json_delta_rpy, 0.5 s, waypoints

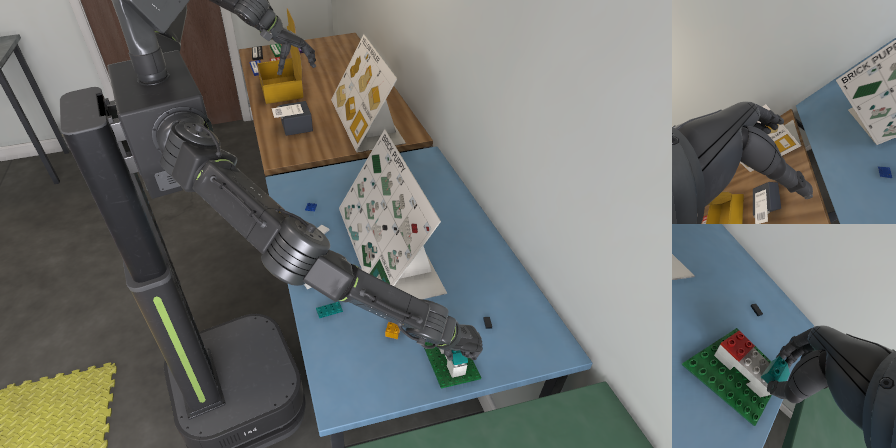R 482 -605 70, 0 0 -100, 100 -9 0, 26, tips 13 19 104, 20 58 105, 6 56 105, -9 36 47, -18 35 43. L 435 187 431, 0 0 -100, -100 0 0, 81, tips 13 10 103, 18 -89 104, 3 -90 105, -11 -90 102, -24 -88 86. Base. Camera 30 -1092 1020, 27 70 -66, 91 -40 -6

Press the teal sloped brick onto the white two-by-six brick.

{"right": {"position": {"x": 0.0, "y": 0.2, "z": -8.2}, "rotation": {"roll": 1.7, "pitch": -1.0, "yaw": 1.7}, "grip": 0.14, "thumb": {"thumb_x": 2.8, "thumb_y": 28.3, "thumb_z": -10.2}, "index": {"index_x": -1.7, "index_y": -14.5, "index_z": -4.1}, "middle": {"middle_x": -0.8, "middle_y": -14.5, "middle_z": -6.0}, "ring": {"ring_x": -0.2, "ring_y": 0.2, "ring_z": -0.3}, "little": {"little_x": 0.3, "little_y": 0.0, "little_z": 0.0}}, "left": {"position": {"x": 0.0, "y": -0.2, "z": 0.0}}, "base": {"forward": -0.2, "left": 0.1, "turn_left": 0.0}}
